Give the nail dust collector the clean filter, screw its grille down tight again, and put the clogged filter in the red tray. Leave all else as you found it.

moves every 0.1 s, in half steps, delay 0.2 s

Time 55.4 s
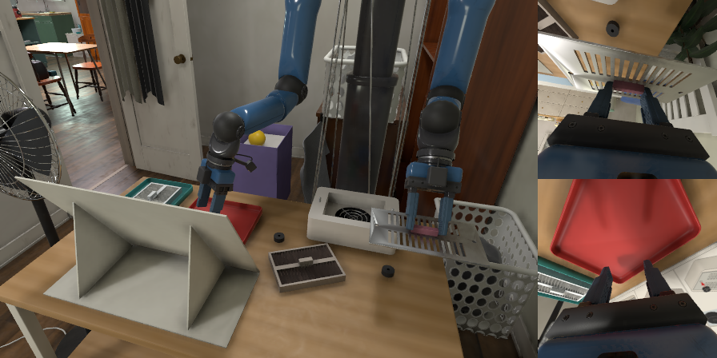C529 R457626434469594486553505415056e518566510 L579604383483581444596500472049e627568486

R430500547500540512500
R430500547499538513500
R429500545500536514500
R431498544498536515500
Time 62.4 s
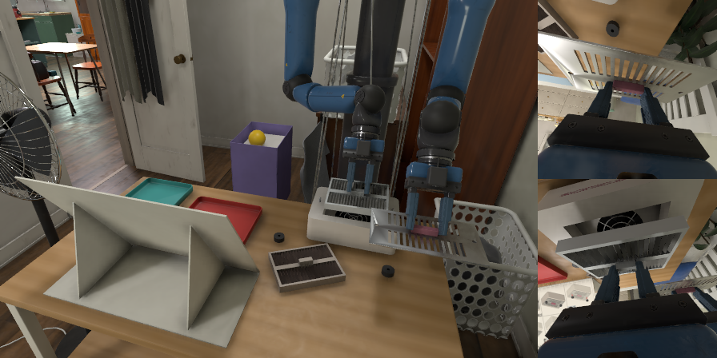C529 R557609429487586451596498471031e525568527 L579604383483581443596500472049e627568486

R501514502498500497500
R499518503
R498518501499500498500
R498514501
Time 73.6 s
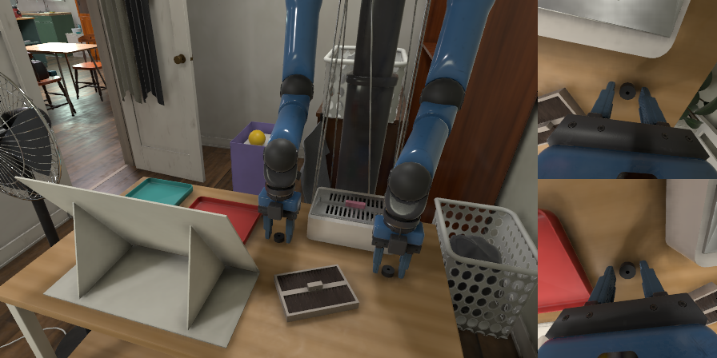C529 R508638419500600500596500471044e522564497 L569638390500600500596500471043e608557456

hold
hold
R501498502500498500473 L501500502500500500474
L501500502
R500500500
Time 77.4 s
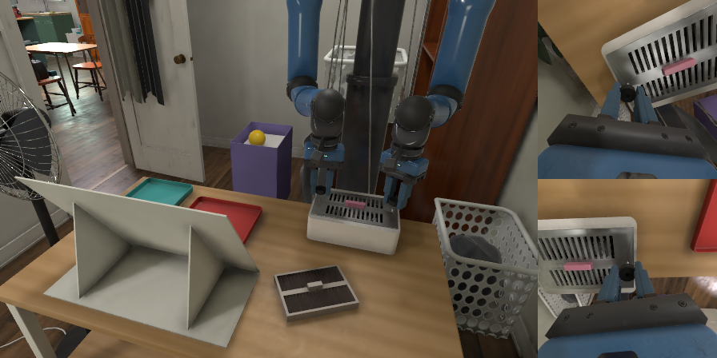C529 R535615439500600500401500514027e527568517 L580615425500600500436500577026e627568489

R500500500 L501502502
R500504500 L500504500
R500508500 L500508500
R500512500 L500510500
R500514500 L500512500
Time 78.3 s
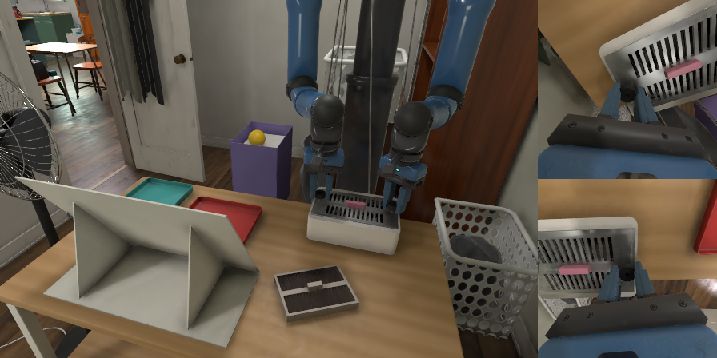C529 R535619439500600500401500514027e527568518 L579619425500600500437500577026e627568489

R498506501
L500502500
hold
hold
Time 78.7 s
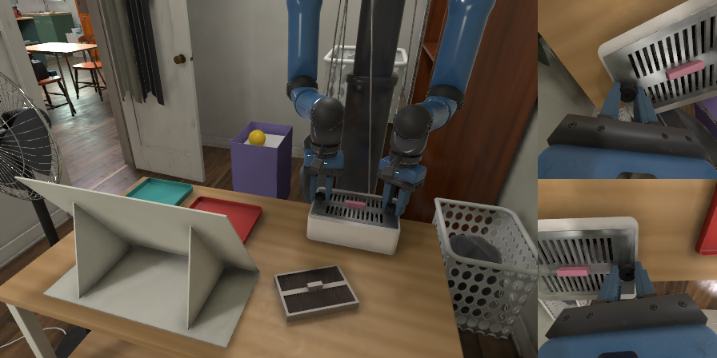C529 R535620439500600500401500514027e527568518 L579620425500600499437501577026e627568489

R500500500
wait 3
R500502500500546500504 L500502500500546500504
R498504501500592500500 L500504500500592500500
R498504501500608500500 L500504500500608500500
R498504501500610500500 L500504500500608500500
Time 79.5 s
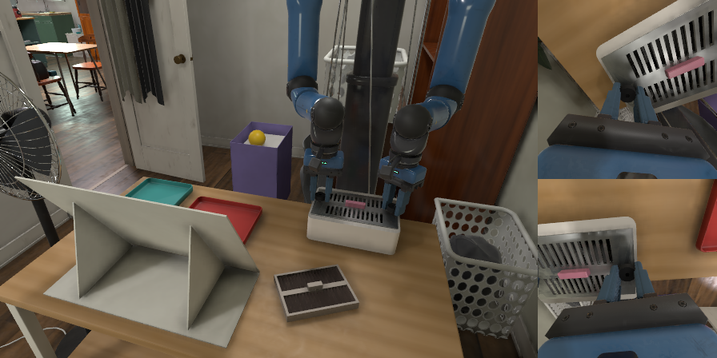C529 R535620439500600500404500528027e527568518 L579620425500600499448500585026e627568489

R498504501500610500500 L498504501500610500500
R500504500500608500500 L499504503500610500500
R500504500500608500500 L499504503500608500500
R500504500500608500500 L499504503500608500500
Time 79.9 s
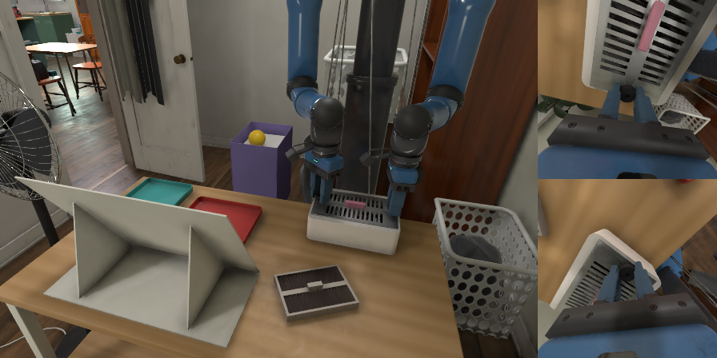C529 R535620439500600500465500594027e527568518 L579620425500600500537500593026e627568489

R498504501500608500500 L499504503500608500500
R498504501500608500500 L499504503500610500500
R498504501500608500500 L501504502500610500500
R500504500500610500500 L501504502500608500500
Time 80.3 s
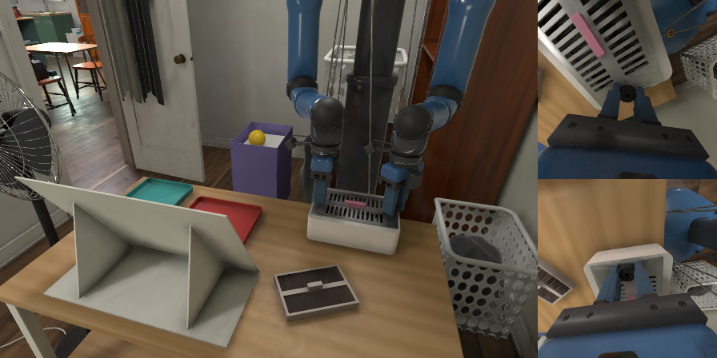C529 R535620439500600500545500589027e527568518 L579620425500600500593500536026e627568489

R498504501500610500500 L501504502500608500500
R498504501500608500500 L501504502500610500500
R498504501500608500500 L501504502500610500500
R498504501500610500500 L501504502500610500500
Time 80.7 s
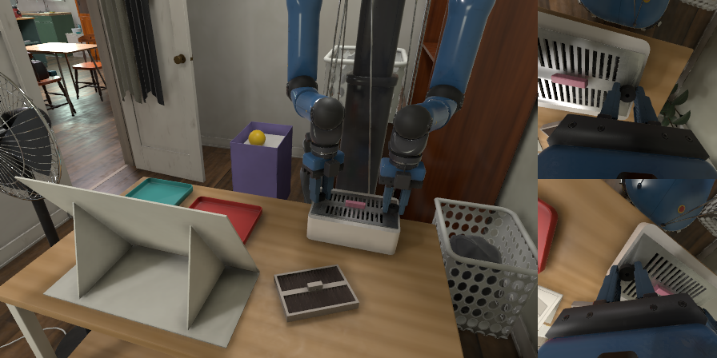C529 R535620439500600500596500528027e527568518 L579620425500600500590500456026e627568489

R498504501500610500500 L501502502500608500500
R498502501500608500500 L501502502500608500500
R498502501500608500500 L501502502500610500500
R498502501500610500500 L501502502500610500500
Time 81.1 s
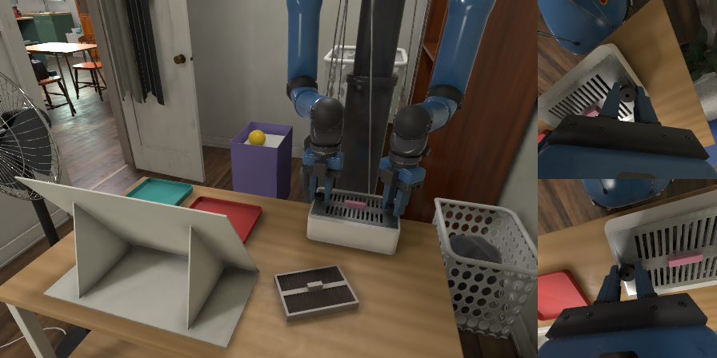C529 R535620439500600499585500448027e527568518 L579620425500600500528500404026e627568489

R498502501500608500500 L501502502500608500500
R498502501500608500500 L503502501500608500500
R498502501500608500500 L503500501500608500500
R498500501500610500500 L500500500500608500500
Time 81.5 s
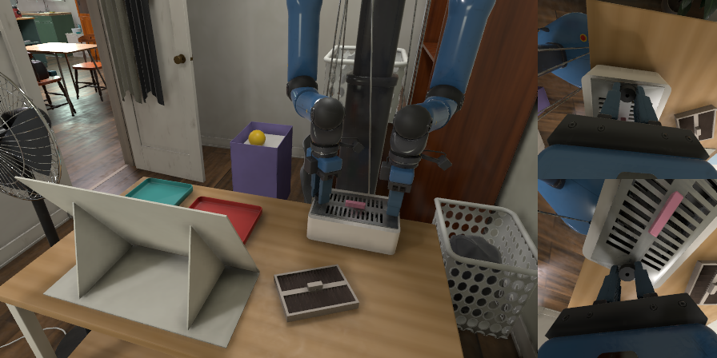C529 R535620439500600500520500402027e527568518 L579620425500600500448500415026e627568489

R498500501500610500500 L500500500500608500500
R498500501500606500500 L500500500500606500500
R498500501500594500500 L500500500500594500500
R498500501500578500510 L500498500500576500510
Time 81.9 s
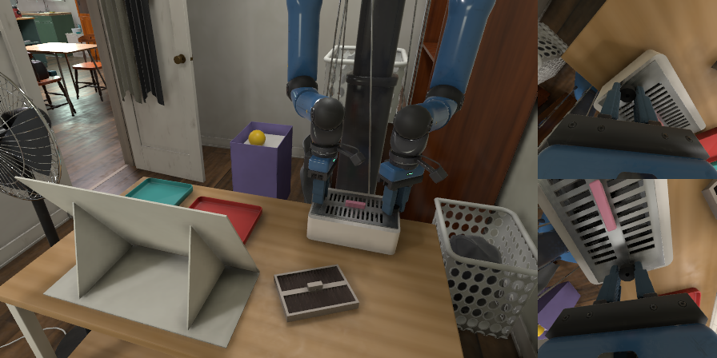C529 R535620439500600500441500419027e527568518 L579620425500600500402500481026e627568489

R498500501500558500507 L500498500500558500507
R498500501500542500500 L500498500500540500500
R500498500500522500500 L500498500500522500500
R500498500500500500500 L500500500500500500500
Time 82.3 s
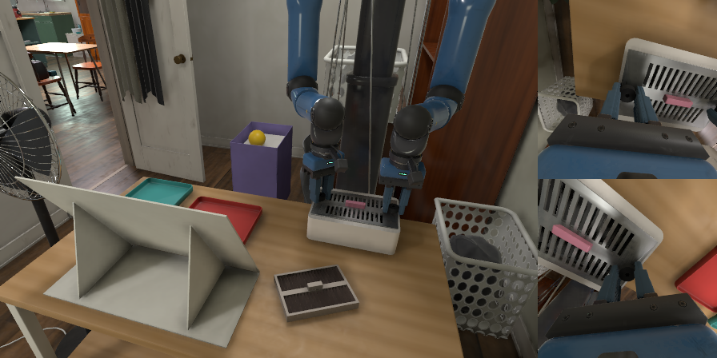C529 R535620439500600500408500460036e527568518 L579620425500600500406500534030e627568489

R500500500500456500500 L501500502500454500500
R500500500500412500500 L501500502500412500500
R500500500500394500500 L500500500500396500500
R500500500500394500500 L500500500500392500500
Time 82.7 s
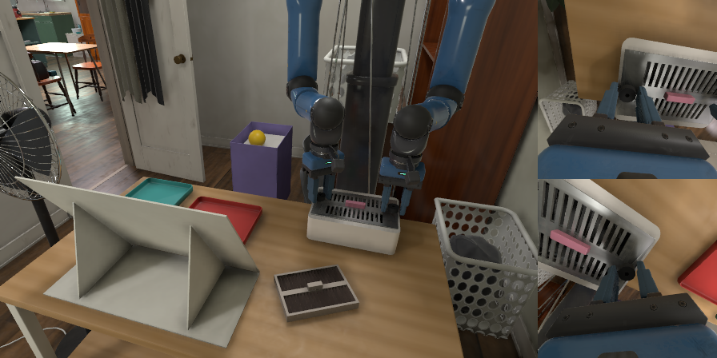C529 R535620439500600500417500445034e527568518 L580620425500600500401500515033e627568489

R500500500500392500500 L500500500500392500500
R500500500500392500500 L500500500500392500500
R500500500500392500500 L500500500502392499500
R500498500500392500500 L500500500502394499500
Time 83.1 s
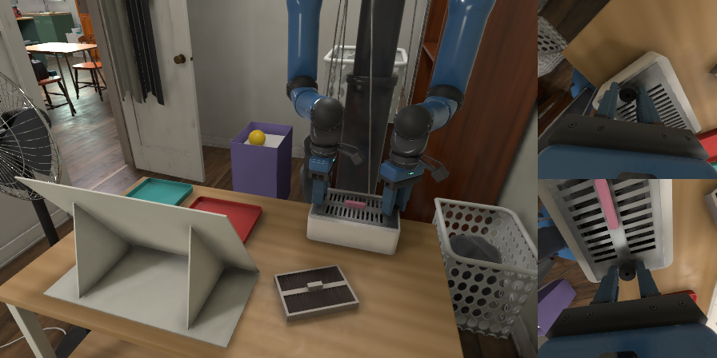C529 R535620439500600500484500401034e527568518 L580620425500600500422499438033e627568489

R500498500500392500500 L500500500500392500500
R500500500502392499500 L500498500500392500500
R500500500502392499500 L500498500500392500500
R500500500500394500500 L500500500500392500500
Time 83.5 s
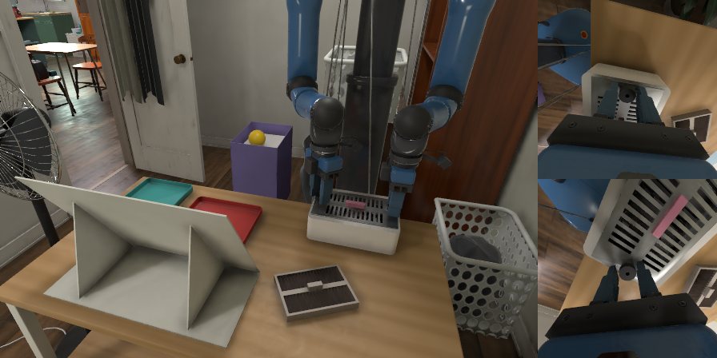C529 R535620439500600500562500422034e527568518 L580620425500600500493500400033e627568489

R500500500500394500500 L501500502500392500500
R501500502500392500500 L501500502500392500500
R501500502500392500500 L500500500500392500500
R500500500500392500500 L500500500500392500500
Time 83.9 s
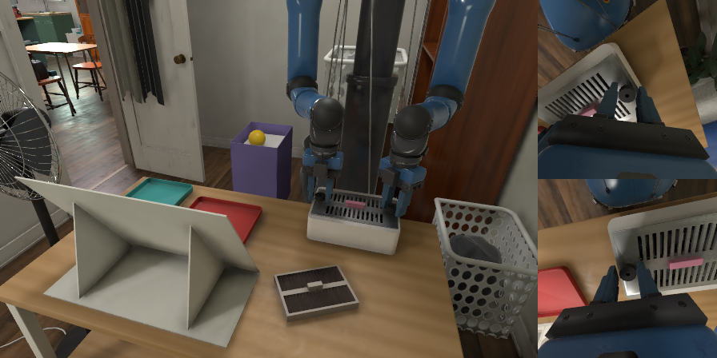C529 R535620439500600500600500492034e527568518 L580620425500600500569500427033e628568489

R500498500500392500500 L500500500500392500500
R500498500500392500500 L500500500501392502500
R500500500500392500500 L500498500501394502500
R500500500500392500500 L500498500500394500500
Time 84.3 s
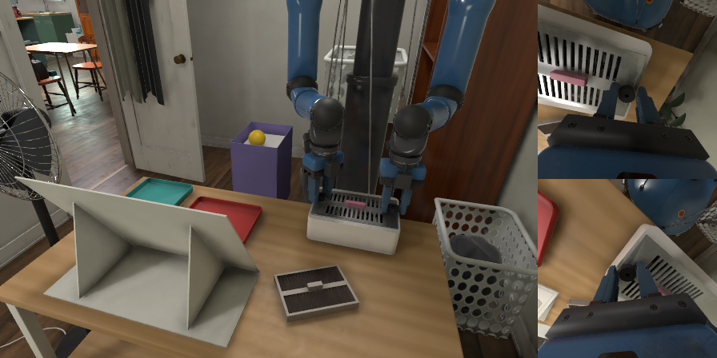C529 R535620439500600500573500568034e527568518 L580620425500600500600500501033e627568489

R500500500500392500500 L498500501500392500500
R500500500500392500500 L498500501500392500500
R500500500500392500500 L500500500500392500500
R500500500500392500500 L500500500500392500500
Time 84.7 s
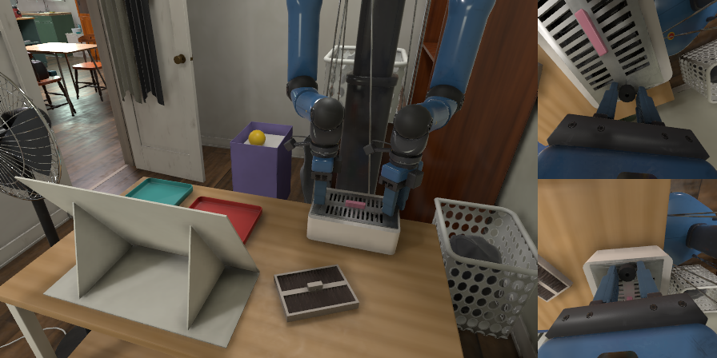C529 R535620439500600500509500600034e527568518 L579620425500600500574500567033e627568489

R500498500500394500500 L500500500500392500500
R500498500499394498488 L500500500500392500488
R500500500499392498500 L500500500500392500500
R501500502500400500500 L500498500500400500500
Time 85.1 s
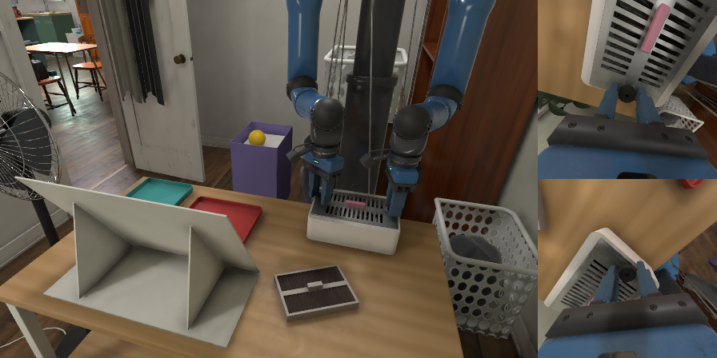C529 R535620439500600500433500574034e527568518 L579620425500600500501500600033e627568489

R501500502500438500500 L500498500500440500500
R500500500 L500500500500480500500
hold
R500500500500500500500
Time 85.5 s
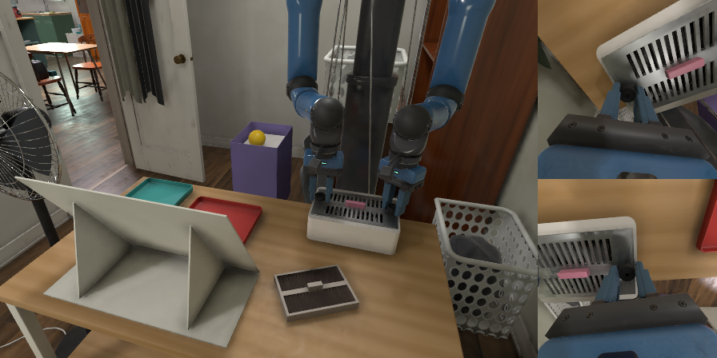C529 R535620439500600500401500515027e527568518 L579620425500600500437500578027e627568489

R500500500500500500494 L501500502500500500494
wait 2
R500500500500546500500 L501500502500546500500
R498500501500592500500 L501500502500592500500
R498500501500606500500 L500500500500606500500
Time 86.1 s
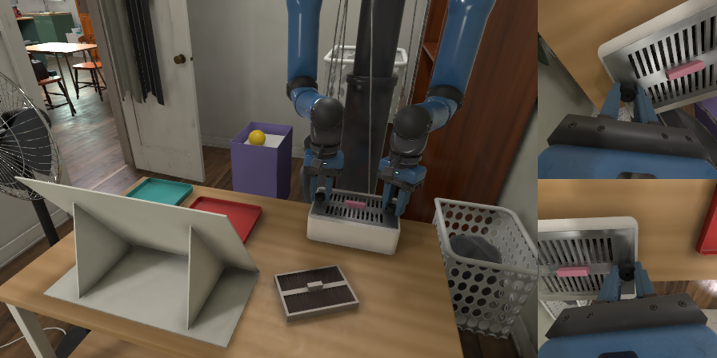C529 R535620439500600500402500519027e527568518 L579620425500600500441500580026e627568489

R498500501500606500500 L500500500500608500500
R498500501500608500500 L500500500500610500500
R498500501500608500500 L500500500500608500500
R498500501500608500500 L500500500500608500500
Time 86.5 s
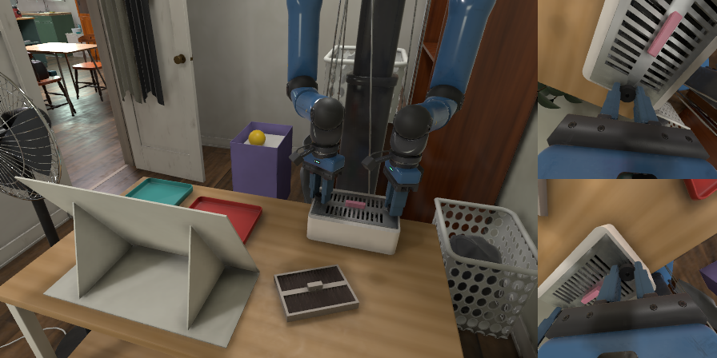C529 R535620439500600500446500584027e527568518 L579620425500600500518500598026e627568489

R498500501500608500500 L500500500500608500500
R498500501500608500500 L500500500500608500500
R498500501500608500500 L500500500500606500500
R498500501500608500500 L500500500500608500500
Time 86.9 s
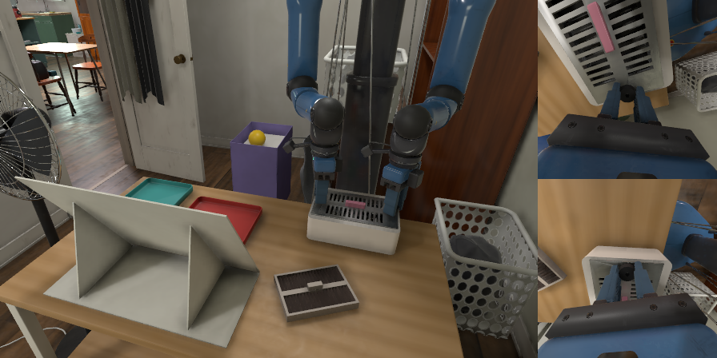C529 R535620439500600500526500597027e527568518 L579620425500600500585500553026e627568489

R498500501500608500500 L500500500500608500500
R498500501500608500500 L500500500500608500500
R498500501501608502500 L500498500500608500500
R498500501501608502500 L500500500500606500500
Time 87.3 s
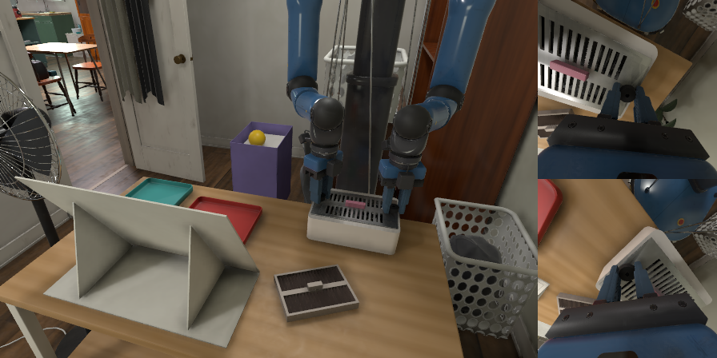C529 R535620438501600500589500546027e527568518 L579620425500600500597500474026e627568489

R498500501500608500500 L500500500500608500500
R498500501500608500500 L500500500500608500500
R498500501501608502500 L500500500500608500500
R498500501500606500500 L500500500500608500500
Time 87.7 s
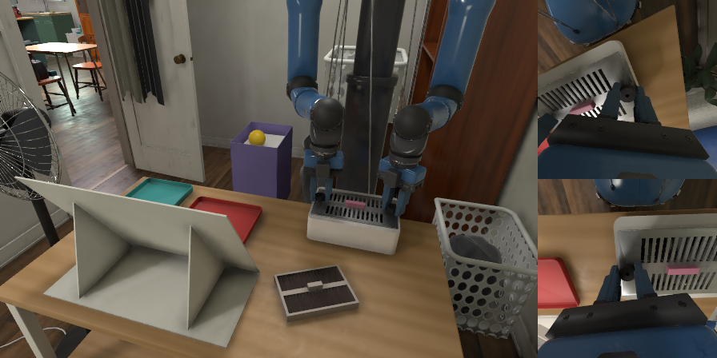C529 R535620438501600500594499466027e527568518 L579620425500600500546500411026e627568489

R498500501500608500500 L500498500500608500500
R498500501501608502500 L500500500500608500500
R498500501500608500500 L500500500500608500500
R498500501500608500500 L500498500500608500500
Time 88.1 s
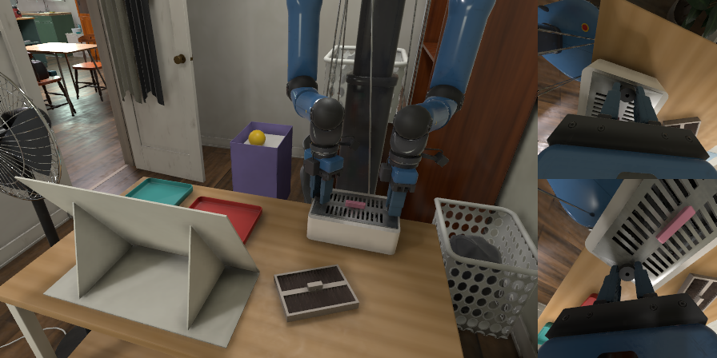C529 R535620439500600500539500408027e527568518 L579620425500600500466500406026e627568489

R498500501501608502500 L500498500500608500500
R498500501501608502500 L500498500500608500500
R500500500500606500500 L500498500500606500500
R500500500500592500500 L500498500500592500500
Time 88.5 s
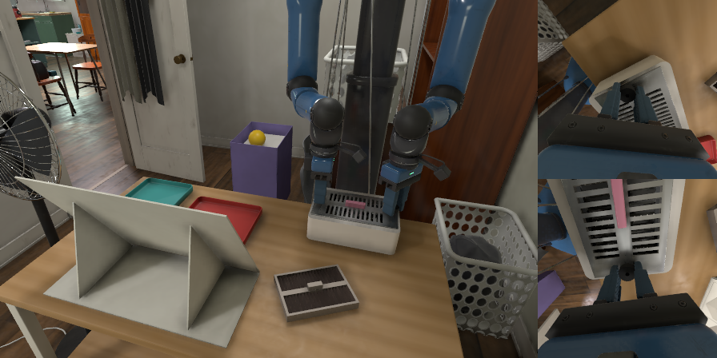C529 R535620439500600500458500409027e527568518 L579620425500600500408500461026e627568489

R498500501500576500510 L500498500500576500510
R498500501500558500507 L500498500500558500507
R498498501500542500500 L500498500500542500500
R500498500500522500500 L500498500500522500500
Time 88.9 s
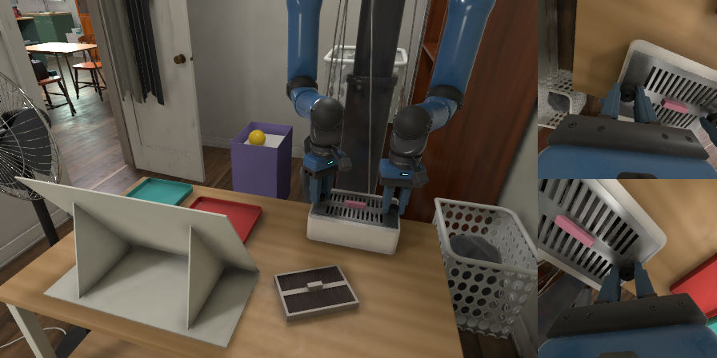C529 R535620439500600499412500453028e527568518 L579620425500600500403500526026e627568489

R500500500500498500500 L501500502500498500500
R502500499500454500500 L501500502500454500500
R502500499500412500500 L500500500500412500500
R500500500500394500500 L500500500500394500500
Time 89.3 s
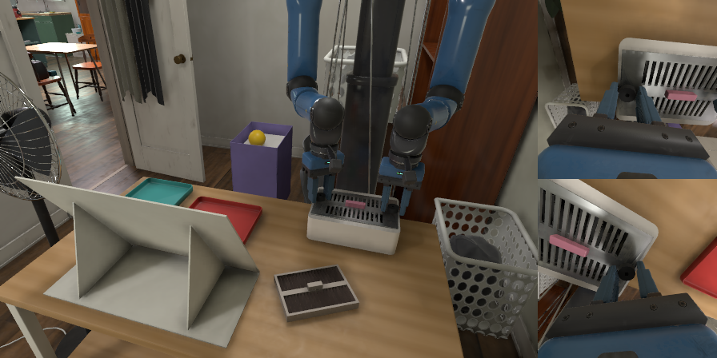C529 R535620439500600500408500460034e527568518 L579620425500600500405500532033e627568489

R500500500500394500500 L500500500500394500500
R500498500500392500500 L500500500500392500500
R500498500500392500500 L500500500500392500500
R500500500500392500500 L500500500500392500500
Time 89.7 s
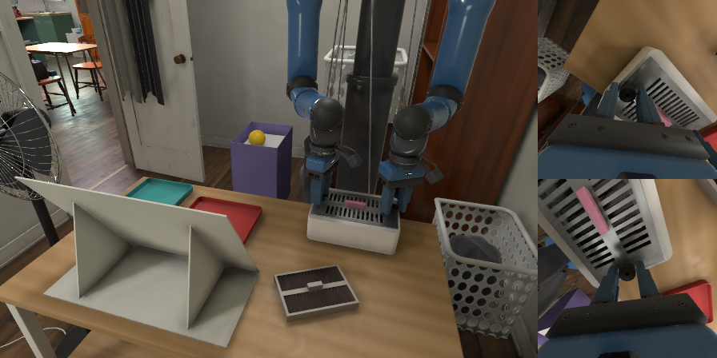C529 R535620439500600500464500407034e527568518 L579620425500600500410500456033e627568489

R500500500500392500500 L501500502500392500500
R500500500500394500500 L501500502500394500500
R500500500500392500500 L500498500500392500500
R501500502500392500500 L500498500500392500500
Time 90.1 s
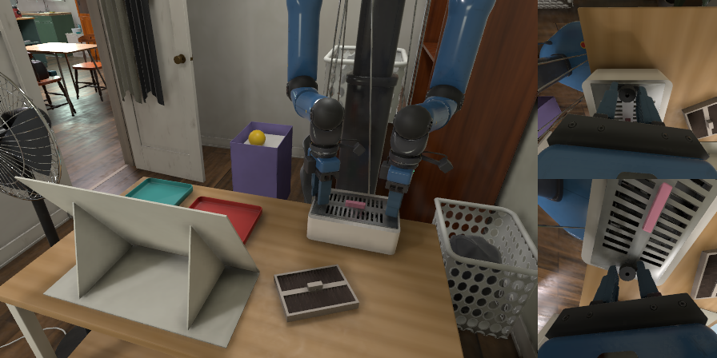C529 R535620438500600500545500411034e527568518 L580620425500600500472500404033e627568489

R500498500500392500500 L500500500500394500500
R500498500500392500500 L500500500500392500500
R500500500500392500500 L500500500500392500500
R500500500500392500500 L500500500500392500500
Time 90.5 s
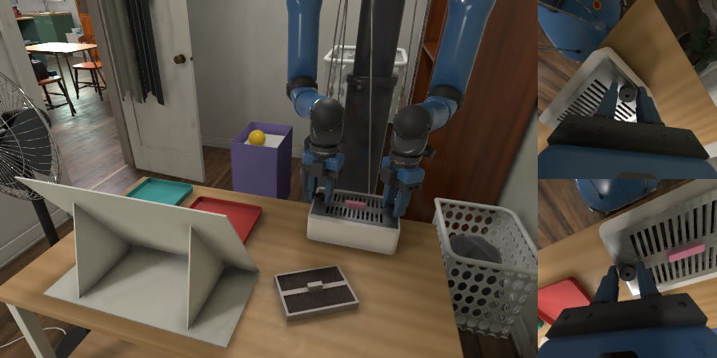C529 R535620438500600500596499473034e527568518 L580620425500600500552500414033e627568489

R500500500500392500500 L500500500501392502500
R498500501500394500500 L500498500501392502500
R499500503498394501500 L500498500500392500500
R501498502498392501500 L498500501500392500500
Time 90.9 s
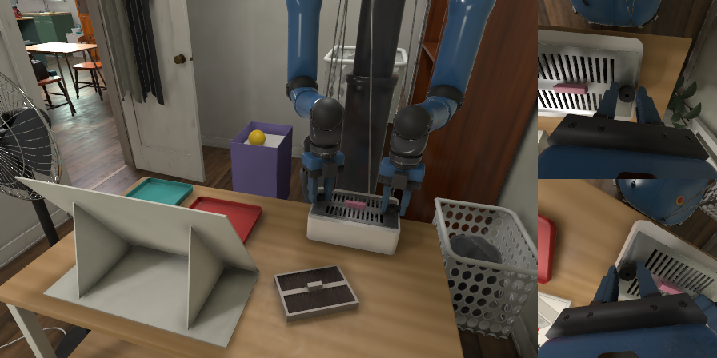C529 R535620438501600500585499552034e527568518 L580620425500600500598500481033e627568489

R500498500500392500500 L498500501500394500500
R499500498500392500500 L500500500500394500500
R500500500500392500500 L500500500500392500500
R500500500500392500500 L500500500500392500500
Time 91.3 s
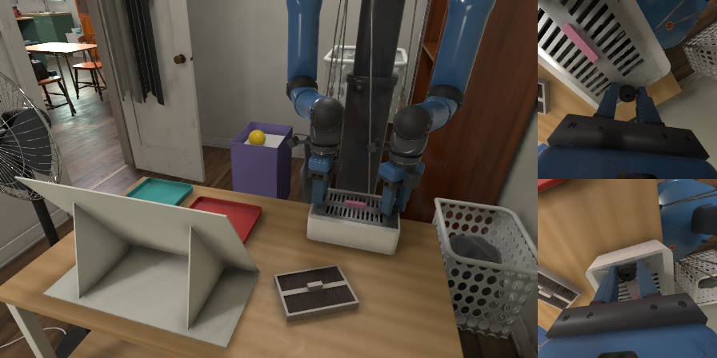C529 R535620439500600500519500598034e527568518 L579620425500600500581500559033e627568489

R500500500500392500500 L501500502500392500500
R500500500500394500500 L501498502500392500500
R500498500500392500488 L500498500500392500488
R500498500498392501500 L500500500500392500500
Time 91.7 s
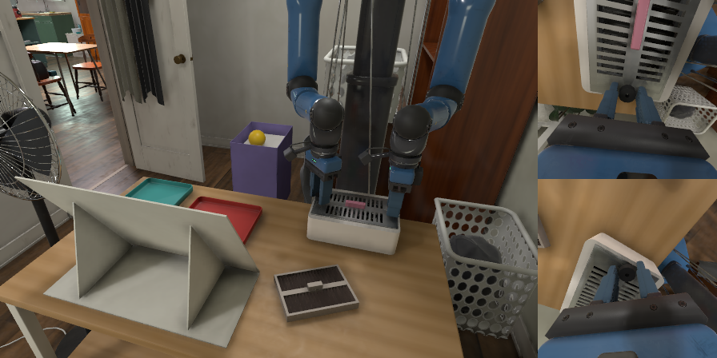C529 R535620439500600500441500581034e527568518 L579620425500600500511500599033e627568489

R500500500498400501500 L500500500500400500500
R501500502500438500500 L500500500500438500500
hold
hold
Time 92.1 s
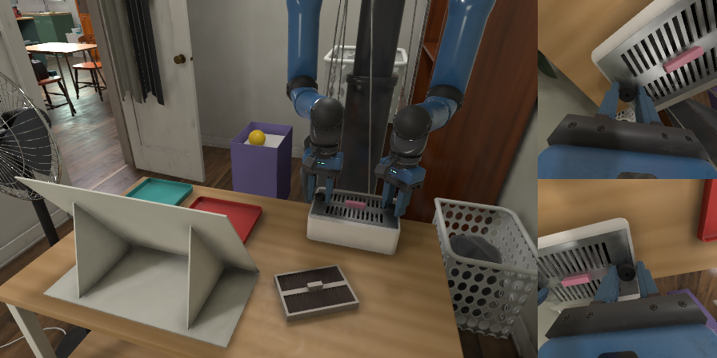C529 R535620439500600500402500518032e527568518 L579620425500600500440500580027e627568489

R498500501500500500500 L500500500500500500494
R498500501500500500494
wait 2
R498500501500546500500 L500500500500546500500
R498500501500592500500 L500500500500592500500
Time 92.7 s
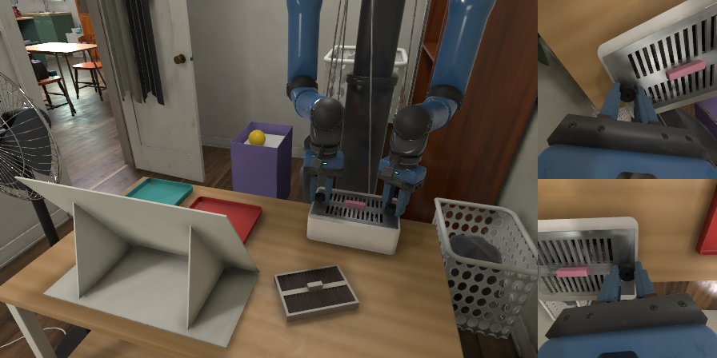C529 R535620439500600500401500514027e527568518 L579620425500600500437500578027e627568489

R498500501500608500500 L500500500500606500500
R498500501500610500500 L500500500500608500500
R498500501500610500500 L500500500500608500500
R498500501500610500500 L500500500500608500500
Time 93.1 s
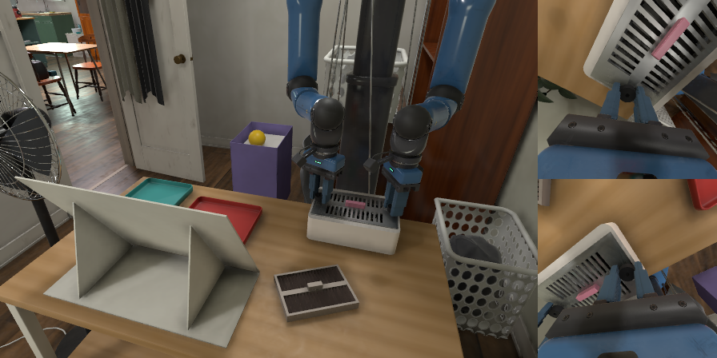C529 R535620439500600500438500578027e527568518 L579620425500600500508500600027e627568489

R500500500500608500500 L500500500500608500500
R500500500500610500500 L500500500500608500500
R498500501500610500500 L500500500500608500500
R498500501500608500500 L500500500500606500500
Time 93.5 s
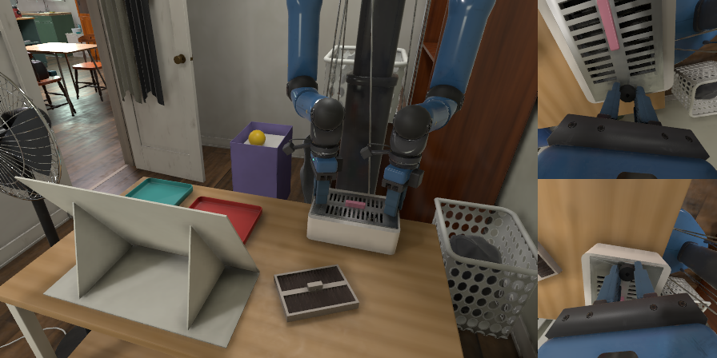C529 R535620439500600500516500599027e527568518 L579620425500600500579500562027e627568489

R498500501500608500500 L500500500500608500500
R498500501500608500500 L500500500500608500500
R498500501500608500500 L500500500500608500500
R498500501500608500500 L501500502500608500500
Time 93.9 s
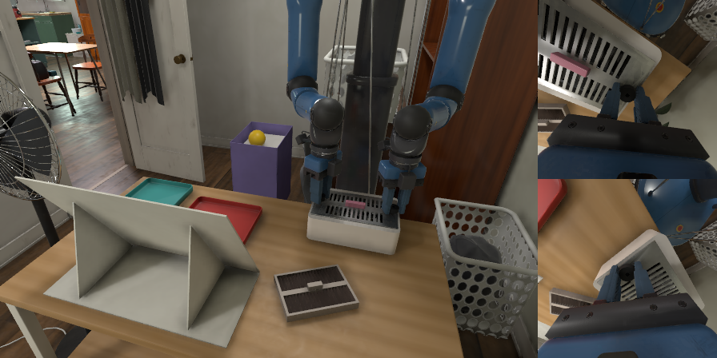C529 R535620439500600500583500555027e527568518 L579620425500600500599500484027e627568489

R498500501500608500500 L501500502500608500500
R498500501500608500500 L501500502500608500500
R498500501500608500500 L501500502500608500500
R498500501500608500500 L500500500500608500500
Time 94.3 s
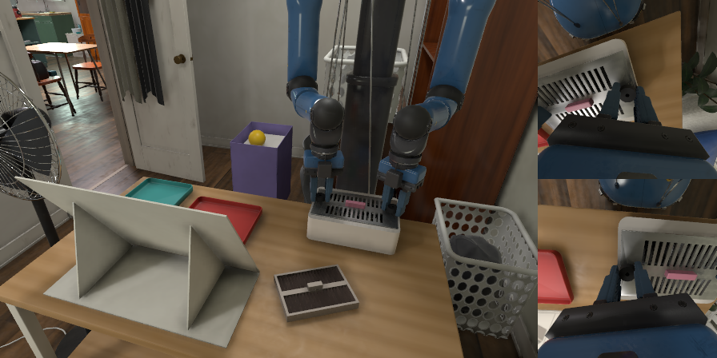C529 R535620439500600500597500476027e527568518 L579621425500600500555500416027e627568489

R498500501500608500500 L500500500500608500500
R498500501500608500500 L500500500500608500500
R498500501500608500500 L500500500500608500500
R498500501500608500500 L500500500500608500500
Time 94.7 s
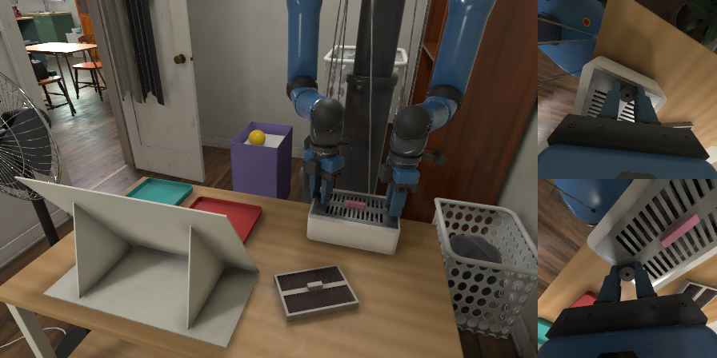C529 R535620439500600500548500412027e527568518 L579621425500600500476500403027e627568489

R498500501500608500500 L500500500500608500500
R498500501500608500500 L500500500500608500500
R498500501500608500500 L500500500500608500500
R498500501500606500500 L500500500500604500500
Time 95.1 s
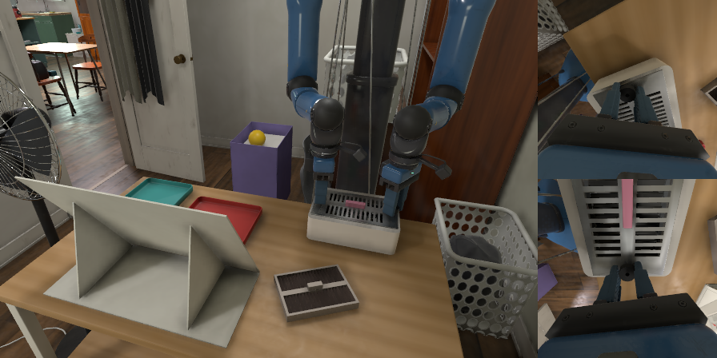C529 R535620439500600500468500405027e527568518 L579621425500600500412500452027e627568489

R498500501500592500500 L500500500500592500500
R498500501500576500510 L500500500500578500510
R498500501500558500507 L500500500500558500506
R498500501500540500500 L500500500500540500500
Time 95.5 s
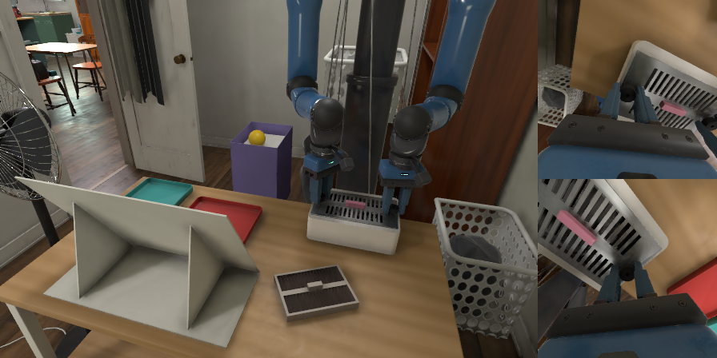C529 R535620439500600500414500449027e527568518 L579621425500600500402500521027e627568489

R498500501500522500500 L500500500500522500500
R498500501500500500500 L500500500500500500500
R500498500500454500500 L500498500500454500500
R500498500500412500500 L500498500500412500500
